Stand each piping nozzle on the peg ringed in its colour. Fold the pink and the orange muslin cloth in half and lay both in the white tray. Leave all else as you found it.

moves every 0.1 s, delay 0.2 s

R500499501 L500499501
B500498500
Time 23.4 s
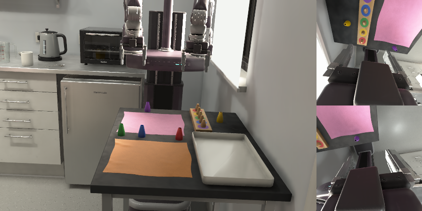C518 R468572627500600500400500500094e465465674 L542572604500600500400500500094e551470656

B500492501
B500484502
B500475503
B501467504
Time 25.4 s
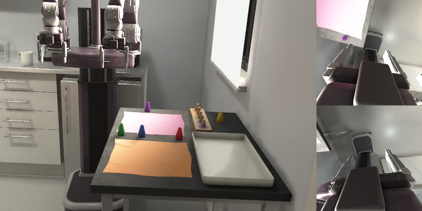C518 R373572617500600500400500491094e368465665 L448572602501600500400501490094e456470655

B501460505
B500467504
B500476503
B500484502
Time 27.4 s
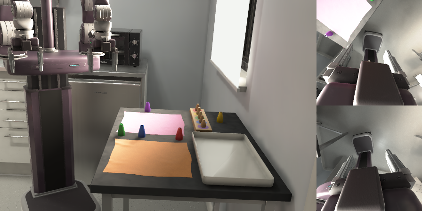C518 R370572558499600500415500447094e340465601 L444572578501600500415500447094e424470629

B555462580
B554462580
B552463577
B551464575
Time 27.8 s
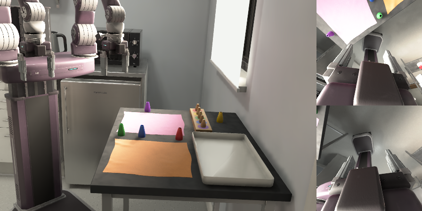C518 R391572532499600500431500428094e352465566 L458572570501600500431501427094e427470614

B549466572
B546468567
B542469562
B537472556
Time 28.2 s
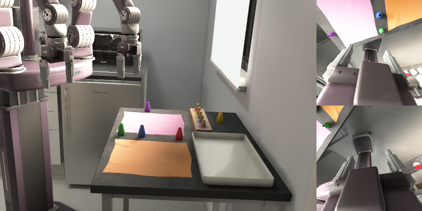C518 R416572514499600500449500414094e371465538 L473572565500600500450501414094e432470602

B534475551
B529479543
B524482536
B518486528
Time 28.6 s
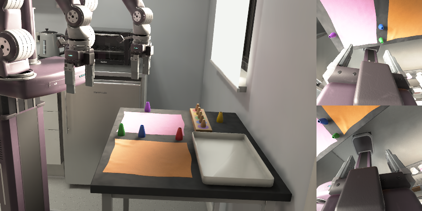C518 R437572504499600500464500407094e389465519 L484572565500600500465501406094e438469593

B513490519
B507494511
B504497507
B509494514
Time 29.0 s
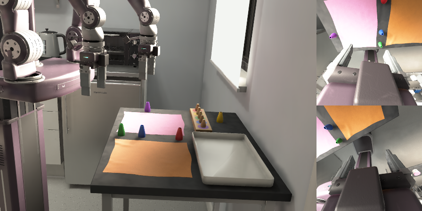C518 R447572501499600500472500404094e399465511 L489572565500600501472501404094e441469589

B521488530
B532483547
B538479557
B540478559
